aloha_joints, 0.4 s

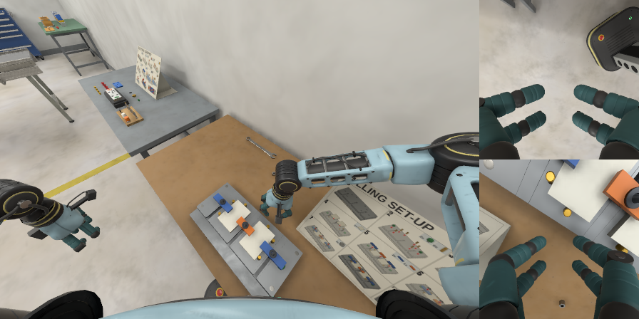R joints 91 40 -119 117 77 -65 3, 368 -129 94, -1 0 -100, 22 98 -1, 32, tips 19 -23 131, 19 25 131, -19 26 132, -19 -26 131. L joints 82 115 -100 129 -99 74 -110, 273 450 162, 0 1 -100, -58 -82 -1, 29, tips 19 23 109, 19 -23 109, -19 -23 109, -19 23 109. Torso joints 823. Base. Head 0 50. Camera 130 1 669, 65 0 -76, 0 -100 0
[1.435, 2.001, -1.750, 2.249, -1.727, 1.297, -1.920, 0.26, 0.019, 0.023, 0.109, 0.019, -0.023, 0.109, -0.019, -0.023, 0.109, -0.019, 0.023, 0.109, 1.592, 0.693, -2.084, 2.051, 1.348, -1.128, 0.052, 0.29, 0.019, -0.023, 0.131, 0.019, 0.025, 0.131, -0.019, 0.026, 0.132, -0.019, -0.026, 0.131, 0.823, 0.000, 0.000, 0.000, -0.001, 0.868]

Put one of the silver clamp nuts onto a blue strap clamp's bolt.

[1.437, 2.003, -1.745, 2.251, -1.724, 1.303, -1.921, 0.26, 0.019, 0.023, 0.109, 0.019, -0.023, 0.109, -0.019, -0.023, 0.109, -0.019, 0.024, 0.108, 1.558, 0.663, -2.001, 1.726, 1.488, -1.141, 0.441, 0.23, 0.019, -0.021, 0.131, 0.019, 0.022, 0.131, -0.019, 0.022, 0.131, -0.019, -0.021, 0.131, 0.821, 0.000, 0.000, 0.000, 0.000, 0.868]
